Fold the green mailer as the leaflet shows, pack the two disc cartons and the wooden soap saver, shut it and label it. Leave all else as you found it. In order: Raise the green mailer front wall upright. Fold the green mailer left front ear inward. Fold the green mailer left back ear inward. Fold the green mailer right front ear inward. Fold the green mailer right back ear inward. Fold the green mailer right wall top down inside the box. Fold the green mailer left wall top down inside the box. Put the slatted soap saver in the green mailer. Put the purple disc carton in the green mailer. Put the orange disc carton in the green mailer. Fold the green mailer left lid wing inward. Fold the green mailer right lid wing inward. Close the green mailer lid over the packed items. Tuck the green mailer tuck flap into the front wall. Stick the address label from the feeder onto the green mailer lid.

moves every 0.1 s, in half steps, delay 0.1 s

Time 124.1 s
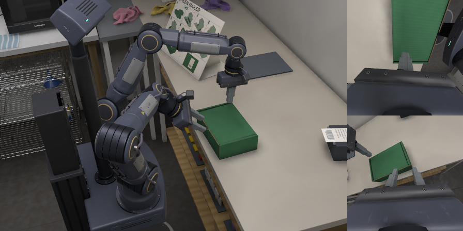C537 R512734537567571522506524403040e453676450 L540748589490599497405490469000e469677595

B516482486
B525470479
B528466477
B525471480
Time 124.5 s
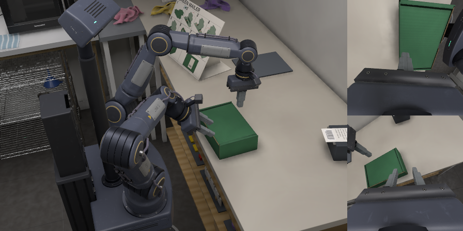C537 R522734527568571519502524403040e458676445 L552748578490599497404490473000e478677589

B516482486
hold
hold
hold
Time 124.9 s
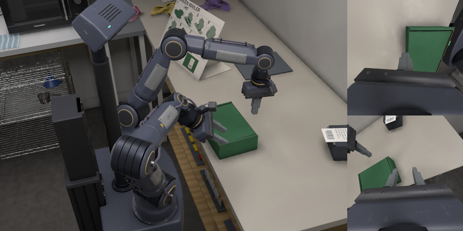C537 R529734520569571517499525403040e464676437 L561748569490599498403490476000e490677581

R502500499
hold
hold
hold
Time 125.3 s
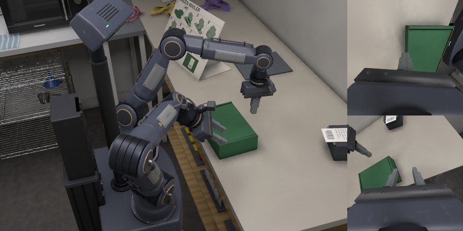C537 R529734520569571517499524403040e463676438 L561748569490599497403490476000e490677581

R529504512478484496500 L477498524500498500500
R562508523455468492500 L455498547500496500500
R578512531445462491500 L446500561500494500500
R577510529444462489500 L446500556500494500500
